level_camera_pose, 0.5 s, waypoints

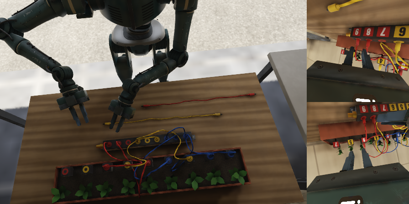R -324 711 224, 31 50 -81, 93 0 36, 24. L -212 809 222, -40 50 -76, 88 0 -47, 24. Base. Camera 1729, -4 92 40, 100 4 0
R419678306531550419593500536024 L447702306460550424588500453024 B500500500

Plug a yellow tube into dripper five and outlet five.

R422674320530567432585513551017 L478695321463568437581490442018
